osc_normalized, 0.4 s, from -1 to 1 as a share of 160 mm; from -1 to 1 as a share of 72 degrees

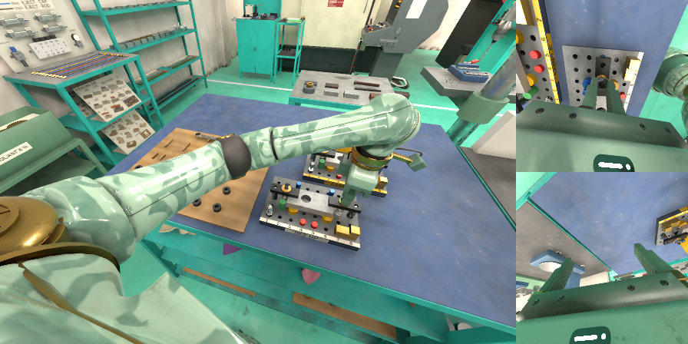R 533 -305 1059, 48 0 -88, 0 100 1, 110. L 511 10 950, 0 -1 -100, -99 -12 0, 16. Base. Camera 156 43 1323, 59 38 -71, 54 -84 0

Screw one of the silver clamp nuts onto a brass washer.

[0.000, 0.000, 0.000, 0.000, 0.000, 0.000, -1.00, 0.000, 0.000, 0.000, -0.001, 0.000, -0.006, 0.43, 0.000, 0.000, 0.000]
